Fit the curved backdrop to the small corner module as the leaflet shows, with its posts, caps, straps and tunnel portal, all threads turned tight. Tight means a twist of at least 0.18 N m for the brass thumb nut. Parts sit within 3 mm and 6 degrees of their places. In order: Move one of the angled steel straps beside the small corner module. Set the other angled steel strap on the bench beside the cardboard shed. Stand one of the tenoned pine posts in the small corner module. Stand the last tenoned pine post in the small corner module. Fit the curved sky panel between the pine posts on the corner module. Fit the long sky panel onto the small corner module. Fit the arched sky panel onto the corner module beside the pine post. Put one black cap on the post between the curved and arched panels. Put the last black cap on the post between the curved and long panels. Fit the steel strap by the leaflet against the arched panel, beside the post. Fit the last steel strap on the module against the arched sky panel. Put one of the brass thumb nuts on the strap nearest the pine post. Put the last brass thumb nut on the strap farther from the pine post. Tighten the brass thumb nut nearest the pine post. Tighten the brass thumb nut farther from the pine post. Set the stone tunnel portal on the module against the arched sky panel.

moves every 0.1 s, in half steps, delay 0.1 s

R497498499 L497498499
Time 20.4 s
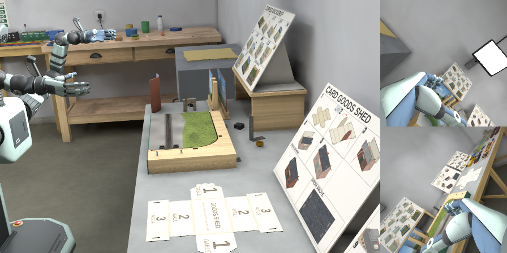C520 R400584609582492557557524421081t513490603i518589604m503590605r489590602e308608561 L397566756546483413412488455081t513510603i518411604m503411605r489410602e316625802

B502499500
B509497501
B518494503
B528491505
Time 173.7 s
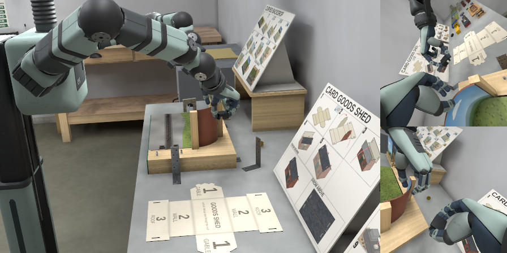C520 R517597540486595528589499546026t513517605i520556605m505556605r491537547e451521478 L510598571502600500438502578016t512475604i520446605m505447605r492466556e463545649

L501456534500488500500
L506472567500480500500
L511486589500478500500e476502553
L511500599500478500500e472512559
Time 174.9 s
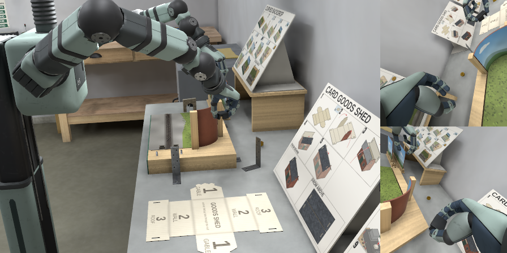C520 R517597541486595528589499546026t513517605i520556605m505556605r491537547e451521478 L517592625502600500410502544020t512477604i520444605m505445605r492466556e443546679

L511504599500478500500
L512504599500478500500
L512504599500478500500
Rt499509498i499495499m501496498 L510506598502480499500e484510513
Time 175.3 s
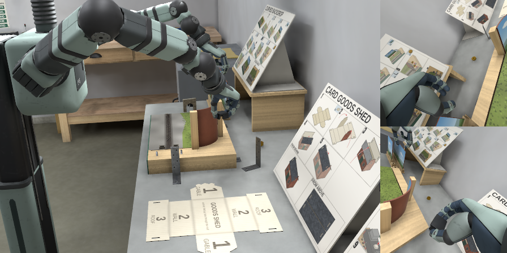C520 R517597541486595528589499546026t513517605i520556605m505556605r491537547e451521478 L520594647502600500404502528020t512477604i520444605m505445605r492466556e436547684

L512504599502480499500e489510509
L512504599500478500500e492504506
L512504599500478500500e496500502
L512504597500478500500e504502498
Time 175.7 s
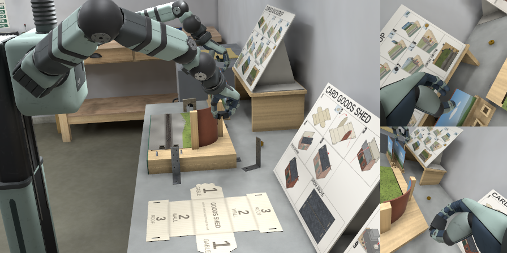C520 R517597541486595528589499546026t512517604i520555605m506556605r491537547e451522478 L523595670501600500401501512020t512477604i520444605m505445605r492466556e433548686

L510504593500480500500
L509508585500482500500
L505518560502486499500
Rt502510498m499496499 L503524533501492497500
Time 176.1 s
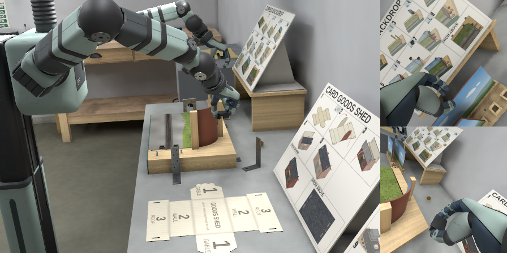C520 R517597541486595528589499546026t512517604i520555605m506556605r491537547e451521478 L526597690501600500400501497020t512477604i520444605m505445605r492466556e434548686

L499516513
L498504501500498500500
hold
hold
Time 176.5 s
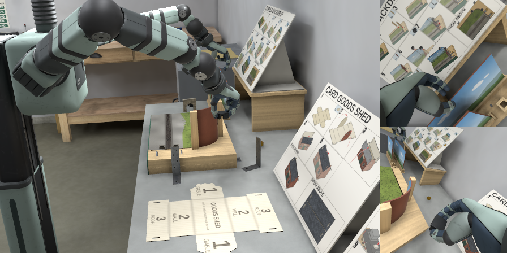C520 R517597541486595528589499546026t513518604i520556605m505556605r491537547e451521478 L526601693502600500400502494020t512477604i520444605m505445605r492466556e434549686

hold
hold
L497496497
L498496494
hold
